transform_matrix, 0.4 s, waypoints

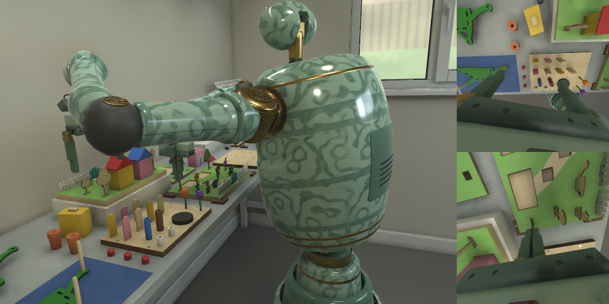R 486 113 58, 0 1 -100, -96 -27 -1, 2. L 404 440 207, 0 0 -100, 0 -100 0, 110. Base. Camera -338 862 420, 61 -75 -25, -79 -62 -5
right matrix: 0.270 -0.963 0.004 0.486 -0.963 -0.270 0.012 0.113 -0.011 -0.007 -1.000 0.058; gripper: 0.002
left matrix: 1.000 0.000 0.004 0.404 0.000 -1.000 0.000 0.440 0.004 0.000 -1.000 0.207; gripper: 0.110
base: 0.000 0.000 0.000

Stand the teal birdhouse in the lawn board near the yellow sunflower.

right matrix: 0.271 -0.963 0.005 0.486 -0.963 -0.271 0.011 0.113 -0.009 -0.008 -1.000 0.058; gripper: 0.018
left matrix: 1.000 0.000 0.004 0.404 0.000 -1.000 0.001 0.440 0.004 -0.001 -1.000 0.207
base: 0.000 0.000 0.001
